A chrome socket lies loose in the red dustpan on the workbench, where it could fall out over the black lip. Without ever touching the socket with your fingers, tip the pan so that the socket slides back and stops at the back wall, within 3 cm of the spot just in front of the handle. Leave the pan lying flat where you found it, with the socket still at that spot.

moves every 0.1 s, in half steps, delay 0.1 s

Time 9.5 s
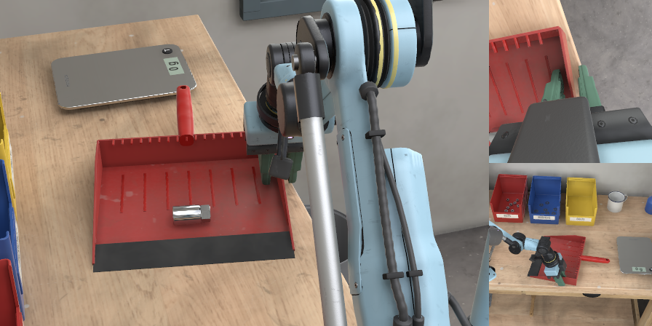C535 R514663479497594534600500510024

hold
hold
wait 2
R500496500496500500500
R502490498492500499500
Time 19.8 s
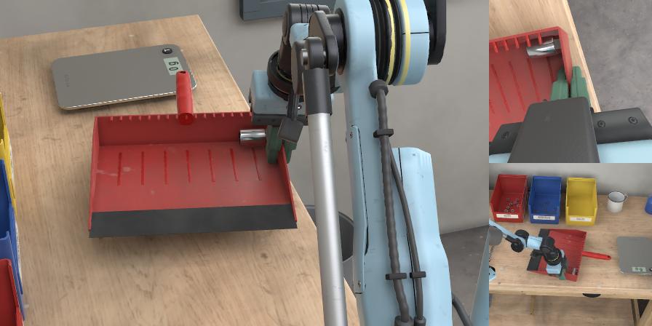C535 R514654479490596525599507511007

R492444499503500473500
R492450499503500473500
R492460499503500475500
R490468499503500475500
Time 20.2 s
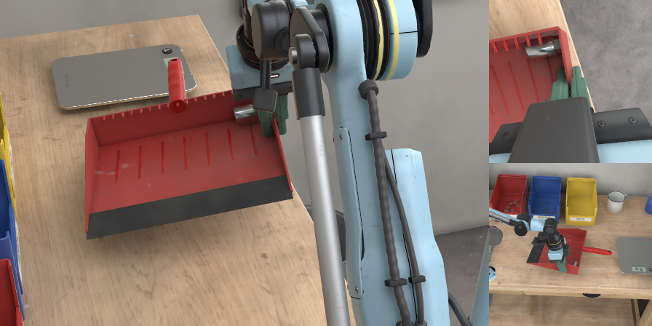C535 R512643479510596527598486511007

R490476499502500482500
R498498500500500502500
R508520501499500522500
R510528501498500531500
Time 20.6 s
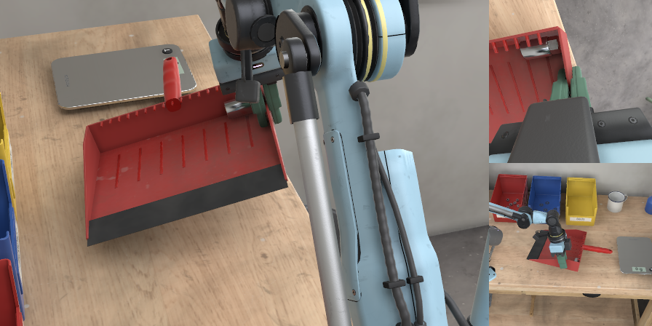C535 R511641479517594528597480511007

R508524501498500531500
R506518499497500523500
R504512500498500514500
hold
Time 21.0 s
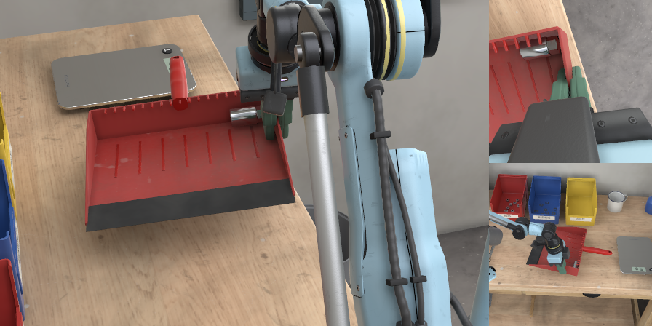C535 R513646479500596526599497511007

hold
hold
R496482500501500492500
R494468499502500482500
